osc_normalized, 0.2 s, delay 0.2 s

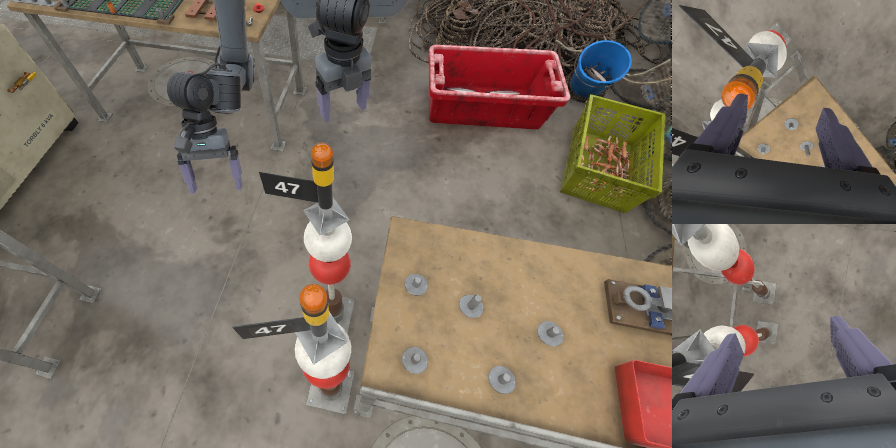R 410 -300 1110, 43 4 -90, 10 -100 0, 94. L 313 -6 1245, 1 0 -100, -41 91 -1, 74. Base. Camera 932 -14 1808, -51 -1 -86, 0 100 -1

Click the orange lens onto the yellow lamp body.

done
